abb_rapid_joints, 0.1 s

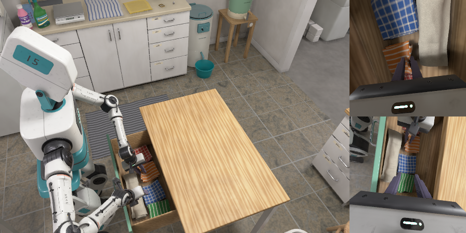R joints 15 93 -58 131 56 -26 -43, 339 -296 780, 38 34 -86, 91 0 41, 47. L joints 55 -4 -108 74 41 -70 6, 387 -77 626, 28 0 -96, -96 0 -28, 19. Torso joints 347. Base. Camera 290 -924 2077, 23 63 -75, 94 -33 1
T_ROB_R: MoveAbsJ [15.4,93.3,-58.0,130.5,55.6,-26.0,-42.5], vmax, fine, tool0;
T_ROB_R: g_MoveTo 46.5;
T_ROB_L: MoveAbsJ [55.0,-4.1,-107.6,74.5,40.7,-70.2,6.3], vmax, fine, tool0;
T_ROB_L: g_MoveTo 18.8;
Set_torso [347.2];
Set_base [0.0,0.0,0.0];

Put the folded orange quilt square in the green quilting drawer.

T_ROB_L: g_MoveTo 37.7;
Set_base [-0.2,0.0,0.0];
